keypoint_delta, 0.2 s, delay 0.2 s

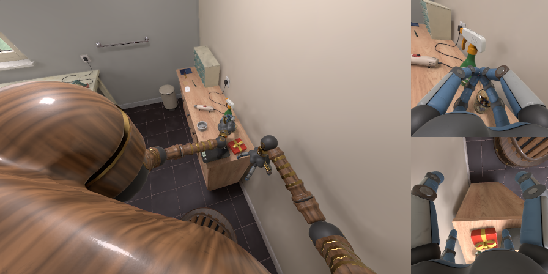R 325 880 373, 0 100 0, -85 0 52, 195, tips 0 -110 179, 109 0 179, 0 109 179, -109 0 179. L 196 811 747, 35 14 93, 51 -86 -6, 4, tips 0 11 178, 11 0 178, 0 -13 178, -11 0 178. Camera 967, 0 82 57, 100 0 0

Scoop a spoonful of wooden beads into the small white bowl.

R500500500500500500500500500 L497519501498505501504498500t501489493i483502490m498513493r517499490
